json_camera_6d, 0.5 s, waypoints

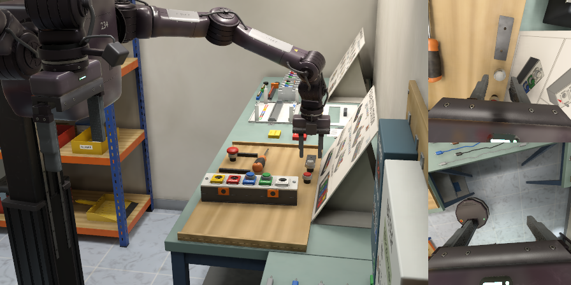R -202 7 806, 4 93 35, -33 35 -88, 110. L 299 34 1691, 4 93 36, 98 3 -18, 44. Base. Camera 711, -4 -93 -35
{"right": {"position": [-0.202, 0.007, 0.806], "rotation": [0.943, 0.083, -0.322, -0.331, 0.347, -0.878], "gripper": 0.110}, "left": {"position": [0.299, 0.034, 1.691], "rotation": [0.172, -0.358, 0.918, 0.984, 0.025, -0.175], "gripper": 0.044}, "base": [0.000, 0.000, 0.000]}

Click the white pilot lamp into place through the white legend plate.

{"right": {"position": [-0.202, 0.007, 0.806], "rotation": [0.943, 0.083, -0.322, -0.331, 0.348, -0.877], "gripper": 0.110}, "left": {"position": [0.300, 0.063, 1.700], "rotation": [0.172, -0.358, 0.918, 0.984, 0.024, -0.176], "gripper": 0.044}, "base": [0.000, 0.000, 0.000]}
